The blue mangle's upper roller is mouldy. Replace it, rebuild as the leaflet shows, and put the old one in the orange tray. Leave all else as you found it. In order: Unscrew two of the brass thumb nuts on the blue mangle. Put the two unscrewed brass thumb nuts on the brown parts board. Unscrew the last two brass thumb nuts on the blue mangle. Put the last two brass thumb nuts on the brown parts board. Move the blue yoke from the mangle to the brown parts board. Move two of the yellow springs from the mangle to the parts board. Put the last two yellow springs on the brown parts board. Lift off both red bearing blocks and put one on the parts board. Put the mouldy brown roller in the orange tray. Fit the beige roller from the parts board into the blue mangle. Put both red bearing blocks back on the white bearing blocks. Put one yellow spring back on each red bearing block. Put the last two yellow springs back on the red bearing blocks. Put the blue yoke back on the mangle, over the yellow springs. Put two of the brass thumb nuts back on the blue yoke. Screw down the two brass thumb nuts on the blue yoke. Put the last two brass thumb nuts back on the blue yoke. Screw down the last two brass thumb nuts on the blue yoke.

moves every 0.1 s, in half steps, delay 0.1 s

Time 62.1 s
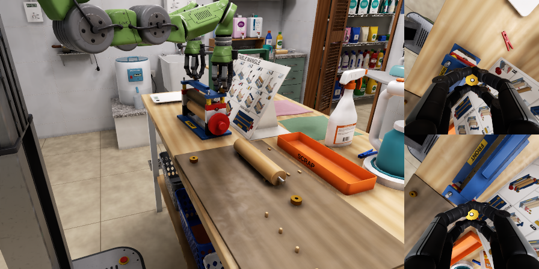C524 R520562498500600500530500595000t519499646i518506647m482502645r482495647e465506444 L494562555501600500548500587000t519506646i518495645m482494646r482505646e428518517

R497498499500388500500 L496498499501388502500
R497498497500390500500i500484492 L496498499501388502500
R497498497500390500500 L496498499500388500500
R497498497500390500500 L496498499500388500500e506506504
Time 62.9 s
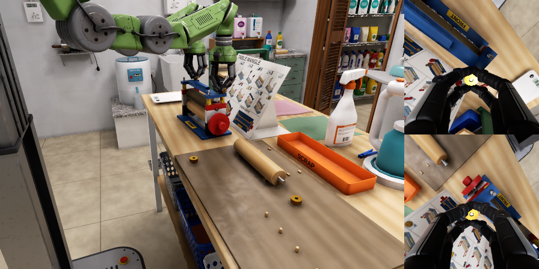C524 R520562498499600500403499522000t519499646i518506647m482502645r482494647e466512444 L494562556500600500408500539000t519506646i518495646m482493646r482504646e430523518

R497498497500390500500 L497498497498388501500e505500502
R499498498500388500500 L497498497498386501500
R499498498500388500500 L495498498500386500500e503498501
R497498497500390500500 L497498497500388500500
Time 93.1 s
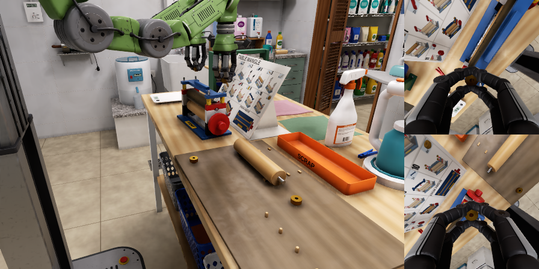C524 R522552489501600501448501415000t519497645i518503645m482502645r482496645e467514441 L495552546500600500437500422000t519503646i518497645m482497646r482503646e430517515

R516502412499556503500t499508496i500488494m500489494r500512494 L515500410500552500500t499493497i500510495m500511495r500490495
R516502414498556501500 L516500412500552500500t499492497i500512494m500512494r500488494
R514500414498556501500m500489494 L514502414498552501500t499492496i500513493m500513493r500487493
R514500414498556501500 L514502414498552501500i500512495m500512494r500488495
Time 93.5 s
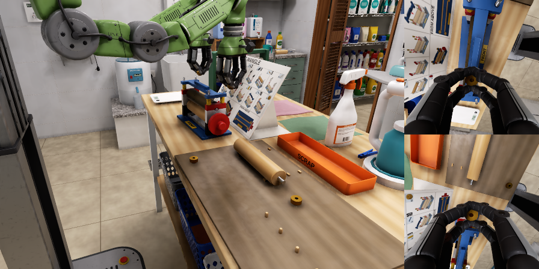C524 R526553470500600500417500444000t519497645i518503645m482502645r482496645e465515430 L500552527500600500412500453000t519503646i518497646m482497646r482503646e430517507

R514502414500554500500 L514500412500552500500t499493497i500510496m500510495r500490496
R514502414500554500500 L516500412500552500500t499491496i500512494m500513493r500488494
R514502414498556501500 L514500412499552498500t499494497i500509495m500510495r500491495
R514502414498556501500 L514502414497552499500t499496498i500507497m500507497r500494497
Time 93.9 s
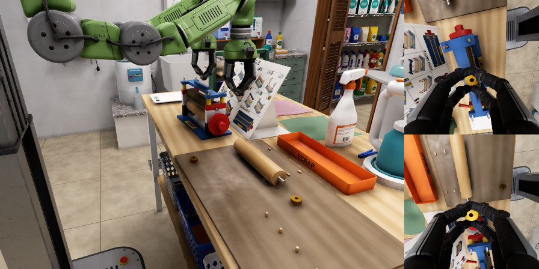C524 R529553452500600501402500482000t519497645i518503645m482502645r482496645e463515421 L503553508500600501400500490000t519503646i518497646m482497646r482503646e431516499

R514502414498554501500 L514502414498552501500t499495497i500508496m500509496r500492496
R513504417498554501500 L514502414500552500500i500508497m500508497r500492497
R513510417498556501500 L514508414499552498500t499495498i500507497m500507497r500493497
R515526416499554498500 L515524416499550498500i500508497m500508496r500492497
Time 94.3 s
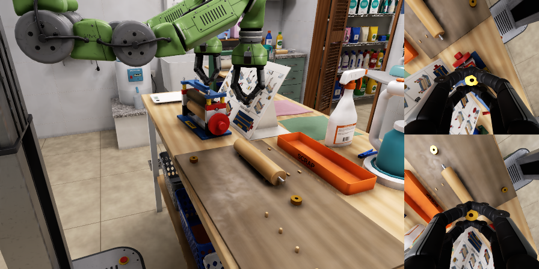C524 R533555433499600500403499524000t519497645i518503645m482502645r482496645e462514414 L507554489500600501404500529000t519503646i518497646m482497646r482503646e434516492

R514546419499552498500 L514544419498550501500
R511562424498550501500 L511562424497546499500t499496498i500506497m500506497r500494497
R511572430498546501500 L511572430499542498500i500505497m500505497
R510576433499544498500 L510578433499542498500
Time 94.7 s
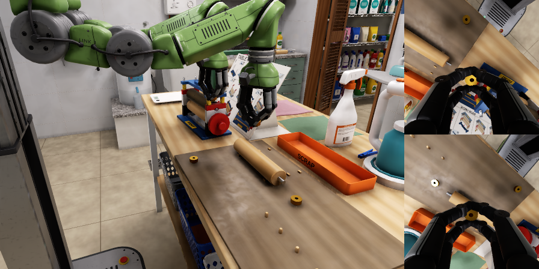C524 R537566416499600500419499559000t519497645i518503645m482502645r482496646e462518407 L511565472499600500421499561000t519503646i518497646m482497646r482503646e437519485

R508576433499544498500 L510578433497542499500t500494497i500508496m500509496r500491496
R508576433499546498500 L510578431497542497500t500493497i500511495m500511495r500489495
R511576435497544499500 L510576433499542496500
R508576440497540499500 L510576439499538498500t499494497i500509496m500509496r500491496
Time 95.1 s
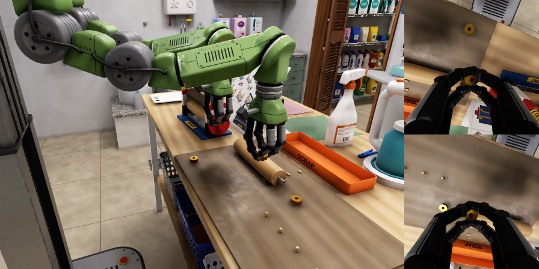C524 R539583401499600501443499582000t519497645i518503645m482502644r482496646e463525402 L514582457499600500444499583000t519503646i518497646m482497646r482503646e440523478

R507572449499534496500 L509574446499532498500t499496498i500506497m500507497r500494497
R506556462499524496500 L504558463497524497500m500506497e522456477
R503540478499516498500 L501540478497516497500t499495497i500507496m500508496r500493496e518460485
R497532492e508490497 L497532492t499494497i500508496m500509496r500492496e507488495
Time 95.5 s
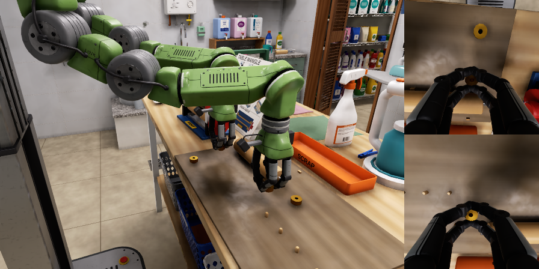C524 R542597391499600501463499593000t519497645i518503645m482501644r482495646e465529398 L516596446499600500464499593000t519503646i518497646m482497646r482503646e445519472

R496528501 L498530501t499493497i500510495m500511495r500489495
R497522503 L499524503t499491496i500513494m500514493r500486494
R496520501 L497522503t499493497i500511495m500510495r500489495
R498508501499500498500 L496510501t499496498i500507497m500507496r500493497
